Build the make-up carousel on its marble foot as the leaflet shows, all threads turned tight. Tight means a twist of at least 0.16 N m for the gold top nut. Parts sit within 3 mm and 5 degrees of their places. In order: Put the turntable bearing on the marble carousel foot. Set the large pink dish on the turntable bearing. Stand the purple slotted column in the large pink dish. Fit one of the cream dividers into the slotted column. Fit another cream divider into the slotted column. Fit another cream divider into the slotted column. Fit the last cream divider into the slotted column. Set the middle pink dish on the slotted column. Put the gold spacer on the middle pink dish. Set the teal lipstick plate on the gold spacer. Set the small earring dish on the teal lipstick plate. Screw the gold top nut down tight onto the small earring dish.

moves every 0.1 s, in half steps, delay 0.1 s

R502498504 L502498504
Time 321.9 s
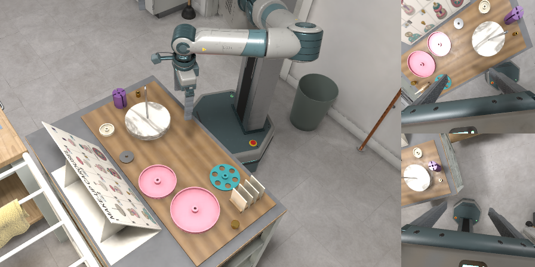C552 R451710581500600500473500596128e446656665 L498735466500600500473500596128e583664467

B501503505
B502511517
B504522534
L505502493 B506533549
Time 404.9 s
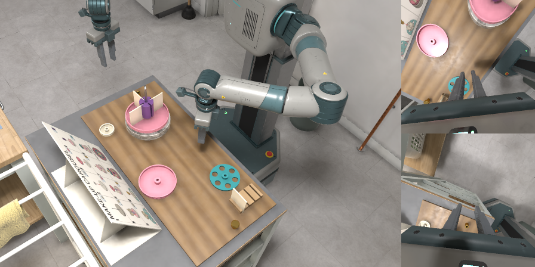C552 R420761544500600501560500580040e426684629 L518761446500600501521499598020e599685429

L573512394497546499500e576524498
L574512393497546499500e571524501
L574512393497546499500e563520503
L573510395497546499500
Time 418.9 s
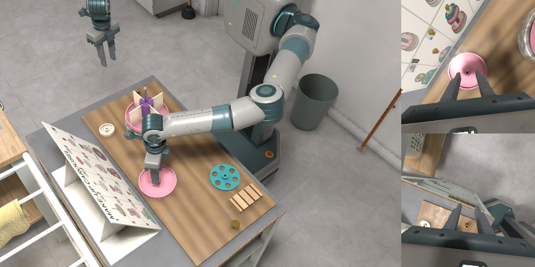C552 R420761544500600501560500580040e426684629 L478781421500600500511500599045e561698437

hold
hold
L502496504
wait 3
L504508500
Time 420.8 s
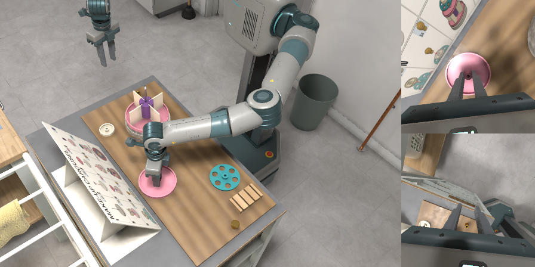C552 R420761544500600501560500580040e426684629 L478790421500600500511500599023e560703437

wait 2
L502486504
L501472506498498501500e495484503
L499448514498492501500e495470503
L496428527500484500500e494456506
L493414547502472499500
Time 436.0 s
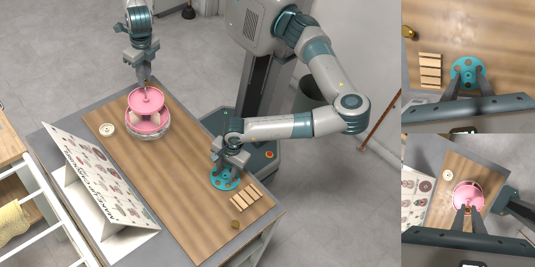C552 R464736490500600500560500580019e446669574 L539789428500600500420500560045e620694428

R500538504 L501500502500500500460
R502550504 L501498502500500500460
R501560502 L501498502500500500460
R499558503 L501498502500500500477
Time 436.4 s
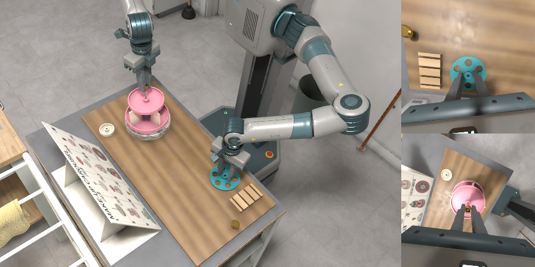C552 R464743490500600500559500580019e445672573 L539790428500600500420500560023e620695428

R500546504
R500530504
R502520504
hold
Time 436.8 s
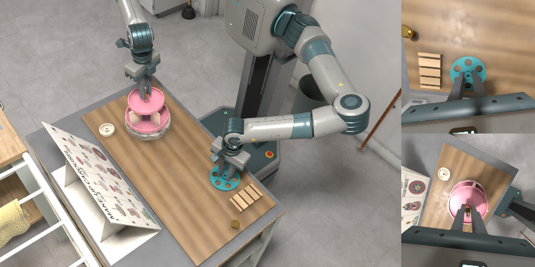C552 R463752490500600500560500580019e443677573 L539790428500600500420500560022e620695428

hold
hold
hold
R499498503500500500517 L500486504
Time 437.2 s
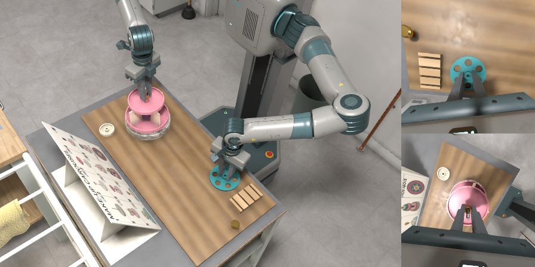C552 R464753490500600500560500580019e443678573 L539790428500600500420500560022e620695428

L497472506500498500500
R500492504 L486450516500492500500
R498486508 L471434527500486500500e470470500
R483484518 L451422544499476498500e450458499
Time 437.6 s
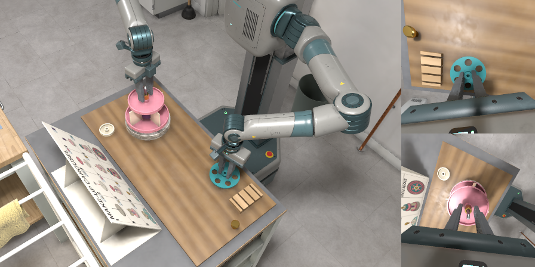C552 R464753490500600500560500580036e443678573 L538785429500600500418500557022e620694428

R465488532 L433420558499470498500e428452500
R441498552 L421422569500464500500e413452503
R423504568 L414424573500460500500
R411512579 L413426576500458500500
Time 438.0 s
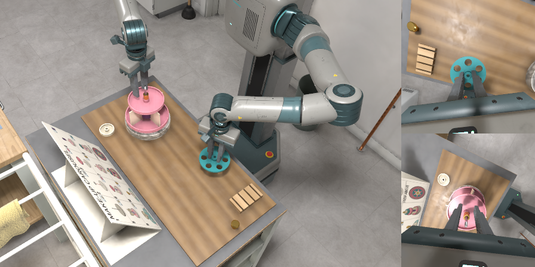C552 R457752495500600500560500580036e441677578 L527772438500600500409500542022e610686428

R405516582500500500540 L412424576500458500500
R404518583501500502540e465514580 L412426576501458502500e400450521
R404518583501500502536e469514578 L412426576501458502500e401448527
R404518583e472516576 L413426576501458502500e401446532
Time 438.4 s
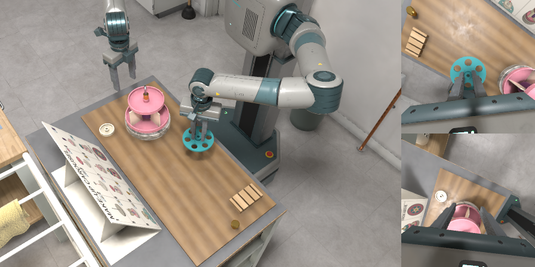C552 R440755509500600500559500580080e433680592 L511759451500600500401500517022e594677431

R404518583e474522575 L413426576500458500500e400448537
R404520583e478522573 L412426576500458500500e401450544
R405520582 L412430576500458500500e402452550
R412518576 L412428574501460502500e407452554
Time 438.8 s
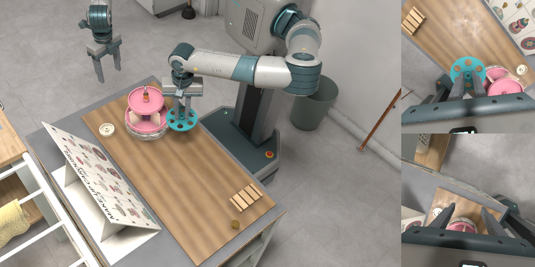C552 R423758523500600500559500580079e429682606 L496747464501600500400501491022e578667437

R421514569 L418430571501462502500
R441510552 L429438563501466502500
R461506534 L442450553500470500500
R480502517 L459464538500478500500
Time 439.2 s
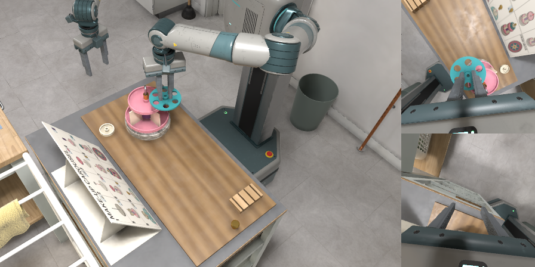C552 R410761534500600500559500580079e426685617 L481736475501600500405501469022e563659447

R495500507 L474474523500486500500
L488486511
hold
hold
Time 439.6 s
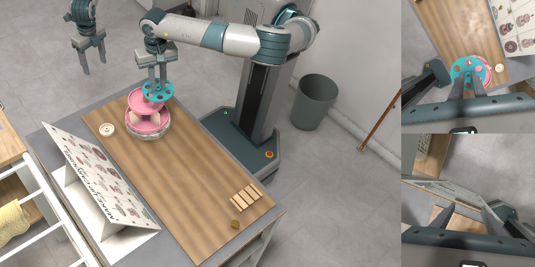C552 R408762535500600500559500580079e426686619 L476732479501600500408501462022e557656451

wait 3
R504498498 L504498500
L506498499
hold
R504496500
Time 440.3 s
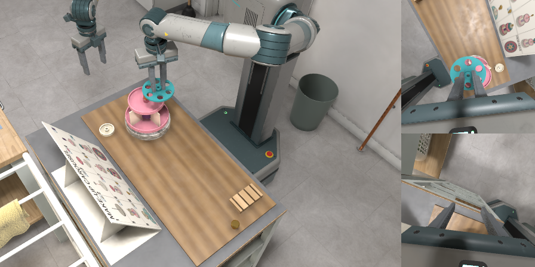C552 R408762535500600500560500580079e426686619 L477732479501600500408501462022e557656451

hold
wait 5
L497498506
L488498511
L474500523501498502500
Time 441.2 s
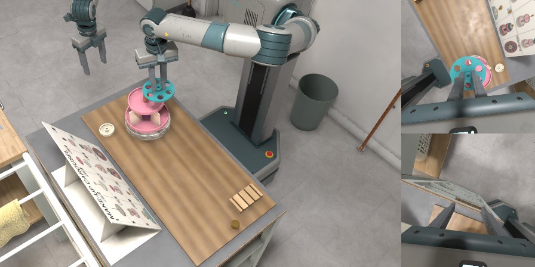C552 R409761535500600500559500580079e426686619 L477732479501600500408501462022e557656451

L459502533
L450504542499498503500e443504537
L448504543e440504541
L460504535e452504533
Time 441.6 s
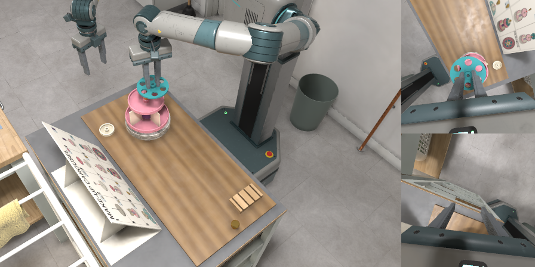C552 R409761535500600500560500580079e426686619 L470732484500600501408501461022e550657455

L472506524
L488512511
L497518504
L503522501
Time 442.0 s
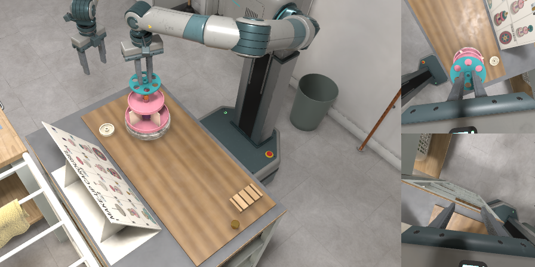C552 R409761535500600500559500580079e426686619 L464734489500600500408500461022e544657460

L503524501
L503532501
L504538500
L504542500
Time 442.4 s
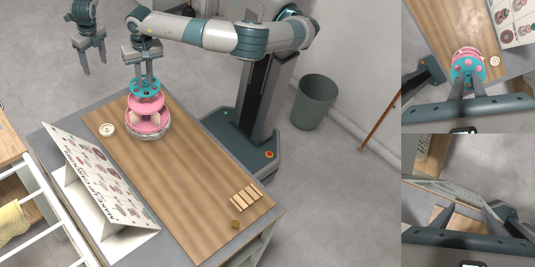C552 R409761535500600500559500580079e426686619 L464738489500600500408500461022e543659459

L504540498
L503532501
L503522501
L503510501
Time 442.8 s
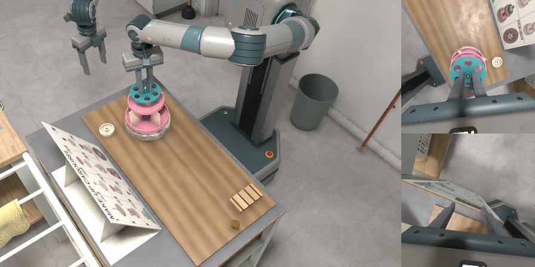C552 R409761535500600500560500580079e426686619 L464746489500600500408500461022e542663458

hold
hold
hold
R505502488 L503498501500500500517
R510508472
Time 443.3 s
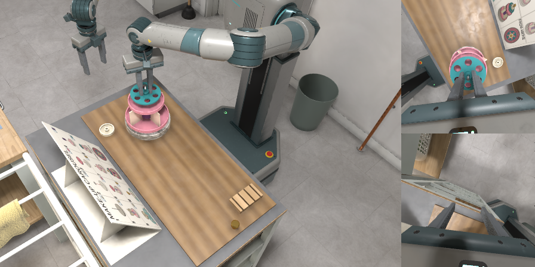C552 R409761535500600500559500580079e426686619 L464747489500600500408500461022e542664457

R520520444 L504490498
R527528418 L506482494
R532536395 L514474475e513490495
R536540381 L525474453e529490482
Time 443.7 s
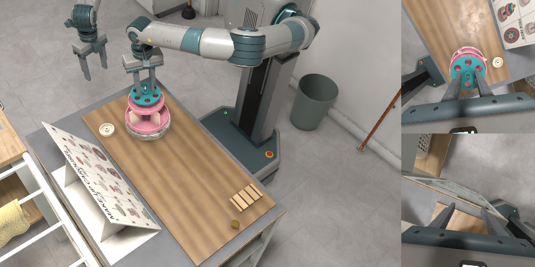C552 R411764527500600500559500580079e427687611 L464746489500600500408500461039e542663457

R541544376 L545486426e549498465
R540544375 L560504409
R540544375 L574520397
R538542376498500501500 L579530392
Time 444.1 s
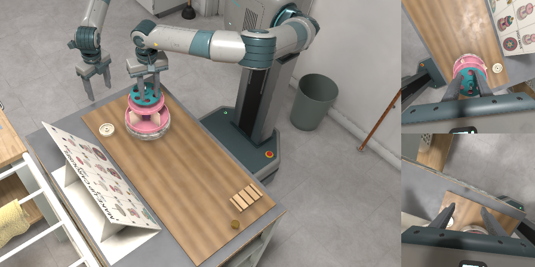C552 R417772507500600501560499580079e432693590 L470744478500600500408500461039e550662452

R537540383 L584536394e584532442
R534538394 L585538396e584530449
R525528419 L585538396e584530453
R517518446 L583536397e582532459
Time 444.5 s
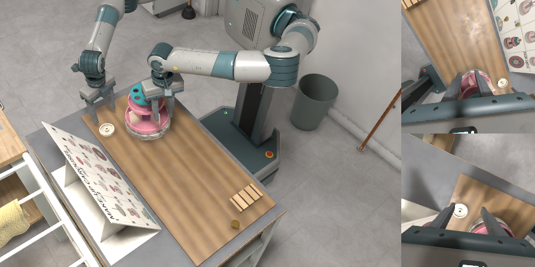C552 R423780486501600501560499580079e443700568 L483750460499600500408500461039e566667442

R507508474 L583538397
L583536400499498498510
R501500502 L584538399
L583536397e575536476
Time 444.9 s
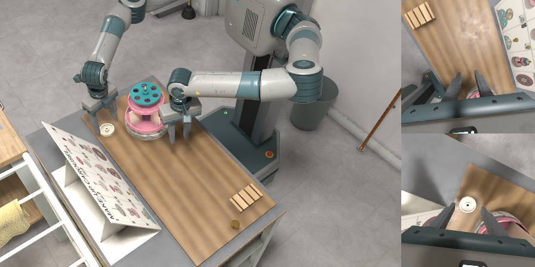C552 R425782478500600501560499580079e449703560 L498757441499600501408500461044e582672434

L583538397e573536479
L582538395e566536483
L583538397e563534487
L582536398
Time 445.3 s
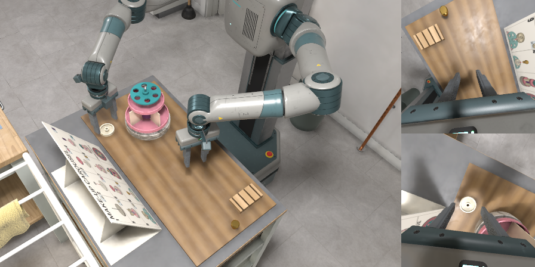C552 R425782478500600500560500580079e448703560 L512764423500600501408500460049e596678430

L582536398
L583536397
L583538397e540534495
L583536397e535530497
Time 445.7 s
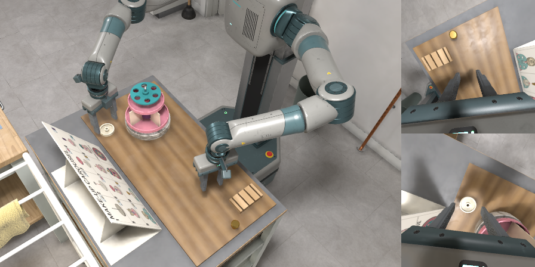C552 R425782478500600500560500580079e448703560 L526770404500600501408500460049e607685428

L580536403e523528497
L571532412
L555522432
L537516455
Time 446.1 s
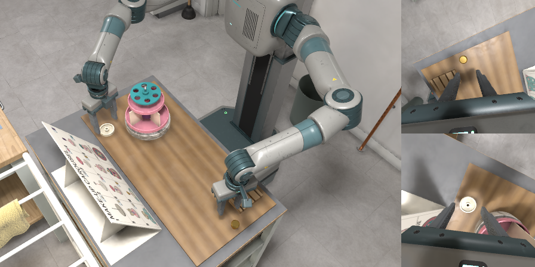C552 R425782478500600500560500580079e448703560 L540777387500600501408500460049e613690428

L519506476
hold
hold
hold
